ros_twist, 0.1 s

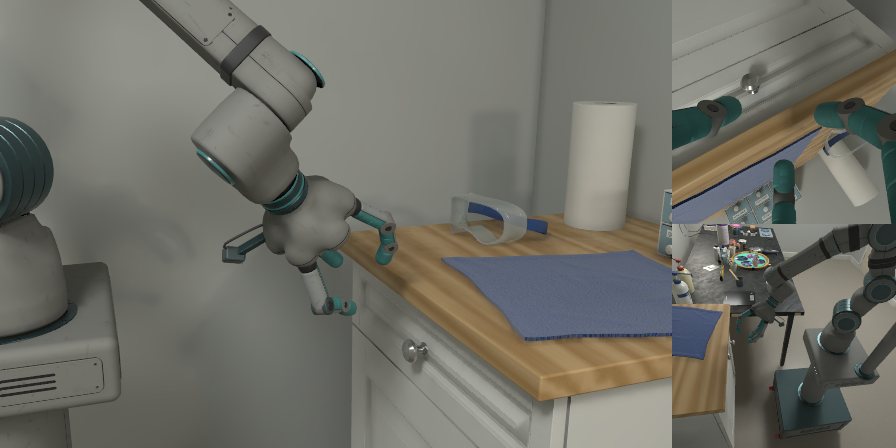R 459 -45 935, 62 39 -68, 41 58 70, 70, tips 0 -52 179, 35 21 179, -36 21 179. Camera 135 -884 1219, 33 91 -24, 94 -33 0

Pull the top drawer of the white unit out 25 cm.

twist: {linear: {x: 0.026, y: 0.009, z: -0.092}, angular: {x: 0.21, y: -0.07, z: -0.62}}
gripper: {position: 0.055}
thumb: {thumb_x: 0.000, thumb_y: 0.036, thumb_z: 0.000}
index: {index_x: 0.000, index_y: 0.000, index_z: 0.000}
middle: {middle_x: -0.016, middle_y: 0.012, middle_z: 0.001}
